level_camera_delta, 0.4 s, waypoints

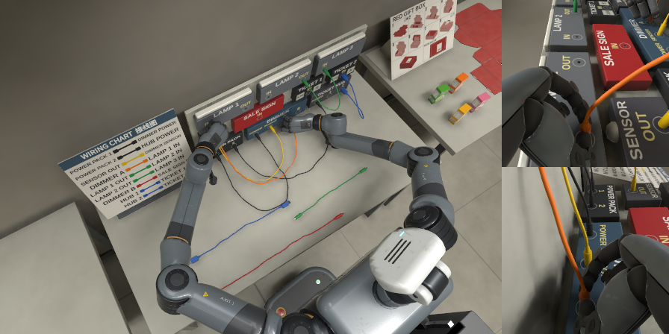R 149 1236 793, -46 61 65, -88 -23 -41, 0, tips 16 33 107, 25 55 109, 6 45 64, -14 43 57. L -135 1022 624, -38 62 69, -76 21 -61, 0, tips 16 -34 107, 25 -56 109, 6 -45 64, -14 -43 57. Base. Camera 1279, 0 90 43, 100 0 0

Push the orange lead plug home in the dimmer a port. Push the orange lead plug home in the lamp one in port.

R498502506513500479501t505524487i499477482m500500499r500500500 L496502506487500521501t505476487i498522483m500500500r500501500 B500500500
